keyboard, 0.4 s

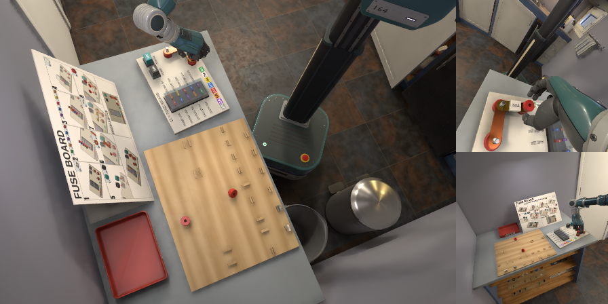R -36 980 655, 3 100 1, 99 -3 10, 38, tips 15 20 124, 24 74 126, 7 73 125, -10 40 66, -22 39 60. Base. Camera 1045, 8 95 31, 100 -8 0

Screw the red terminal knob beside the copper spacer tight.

> a1 f1 e4 x17 thumb 1 11 -1 index -1 -7 -1 middle -1 -6 -1 ring 0 0 -2 little 1 0 -2
